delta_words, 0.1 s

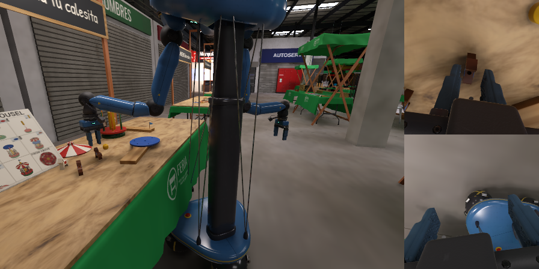R 575 397 1305, 0 100 0, 23 0 -97, 94. L -559 321 919, 0 100 1, 63 0 78, 30. Base. Camera 1168, 0 28 96, 100 -1 0

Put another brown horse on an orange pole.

R right 0 L down 3 near 1 tipaway 0 B500500500
